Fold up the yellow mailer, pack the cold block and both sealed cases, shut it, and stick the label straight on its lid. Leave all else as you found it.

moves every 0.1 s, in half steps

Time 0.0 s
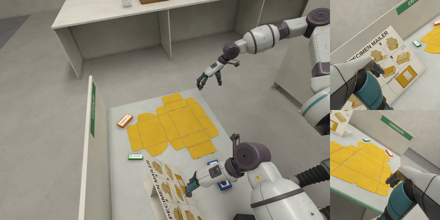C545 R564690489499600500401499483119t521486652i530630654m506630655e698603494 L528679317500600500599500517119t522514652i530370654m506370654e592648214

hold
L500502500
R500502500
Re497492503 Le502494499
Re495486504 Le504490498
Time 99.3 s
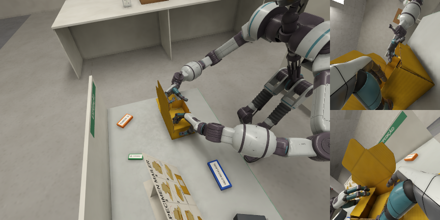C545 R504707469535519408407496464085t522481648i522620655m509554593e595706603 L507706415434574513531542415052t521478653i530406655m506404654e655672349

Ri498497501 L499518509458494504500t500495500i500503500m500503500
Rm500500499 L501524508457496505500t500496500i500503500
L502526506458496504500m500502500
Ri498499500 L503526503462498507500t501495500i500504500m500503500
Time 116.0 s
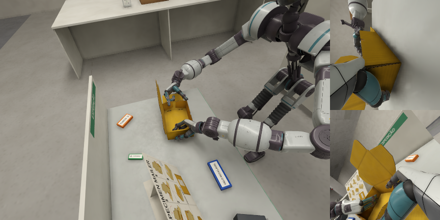C545 R505704469535519408407497464078t521486651i522615657m509554593e593704605 L502717409422560482518495402006t521454652i529428654m506427654e647660346

Ri499510497
Ri499513496
Ri499514495m499500500
Ri499514495
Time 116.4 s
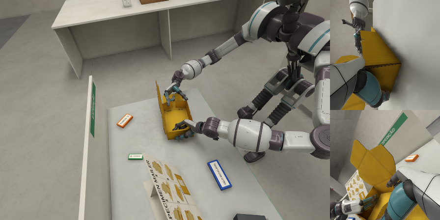C545 R505704469535519408407497464081t521486651i522621655m509554593e593704605 L502718409422560483519496402006t521454652i529428654m506427654e647660346

Ri499513495
Ri499512495m500500501
hold
Ri500509496
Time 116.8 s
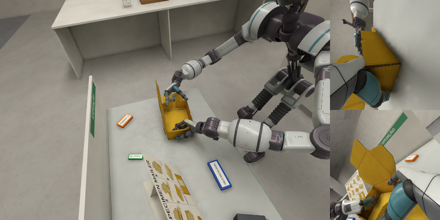C545 R505704469535519408407497464085t521486652i522629653m508554593e593704605 L502718409422561483519496402006t521455652i529428653m506428654e647660346

hold
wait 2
Ri499505498
hold
Ri499503498m500501500
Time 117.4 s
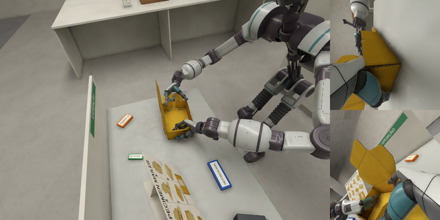C545 R505704469535519408407497464087t521486652i522634651m508554593e593704605 L503718409422561483519497402006t520455652i529428653m506428654e647660346

Ri499500499
Ri499499500
Ri499499500m501500499
Ri499499501
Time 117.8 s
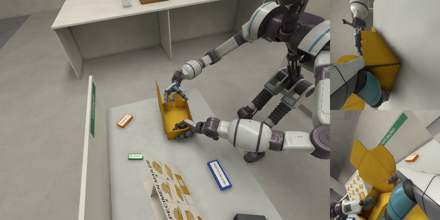C545 R505704469535519408407497464087t521486652i521633651m509555593e593704605 L502718409422561483519496402006t520455652i529428653m506428654e647660346

Ri499498501
Ri500497501
Rm499500500
Ri500497500
Ri500497501
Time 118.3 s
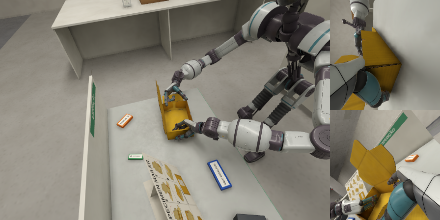C545 R505704469535519408407497464085t521486652i522629652m508555592e593704605 L503718409422561483519497402006t520455652i529428653m506428654e647660346

Ri500496501
Ri500494502
Ri500493502
Ri500493502
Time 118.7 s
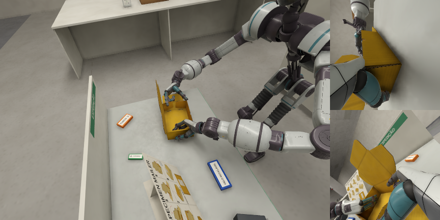C545 R505704469535519408407497464082t521486652i522623654m508555592e593704605 L503718409422561483519497402006t520455652i529428653m506428654e647660346

Ri500495501
Ri499496501
hold
Ri499498501
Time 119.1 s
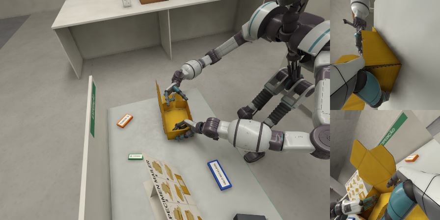C545 R505704469535519408407497464080t521486651i522619655m508555592e593704605 L503718409422561483519497402006t520455652i529428653m506428654e647660346

hold
Ri500499500
hold
Ri500501499
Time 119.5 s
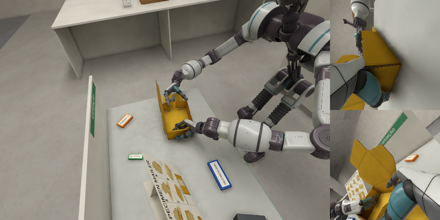C545 R505704469535519408407497464079t521486651i522617656m508555592e593704605 L503718409422561483519497402006t520455652i529428653m506428654e647660346

Ri500502499
Ri500503499
Ri500501500
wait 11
Ri500499500
hold
hold
hold
Ri500499501
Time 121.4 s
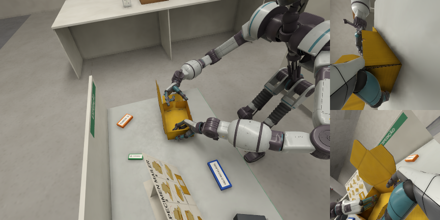C545 R505704469535519408407497464080t521486651i522618655m508555592e593704605 L503718409423561484519498402006t520455652i529429653m506428654e647660346

hold
Ri500499500
Ri500500499
Ri500502499
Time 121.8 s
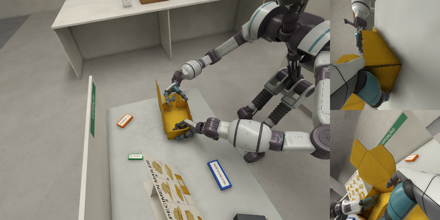C545 R505704469535519408407497464079t521486651i522617656m508555592e593704605 L503718409423561484519498402006t520455652i529429653m506428654e647660346

hold
Ri500502500
Ri500500501
Ri499500500
Ri500499500
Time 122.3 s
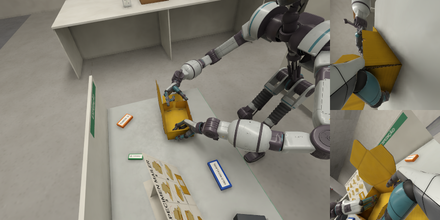C545 R505704469535519408407497464080t521486651i522619656m508555592e593704605 L503718409423561484519498402006t520455652i529429653m506428654e647660346

Ri500501499
hold
Ri499503499
hold
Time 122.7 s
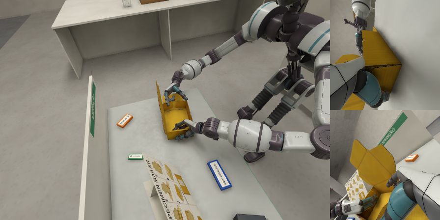C545 R505704469535519408407497464081t521486651i522621655m508555592e593704605 L503718409423561484519498402006t520455652i529429653m506428654e647660346

Ri499501500
Ri500499500
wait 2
Ri500499501
R497502497i500498501 L503536501499508518500t503489497i500506498m500502499
R497490499i500498500 L501526497499516513500t504479493i500512496m500506498
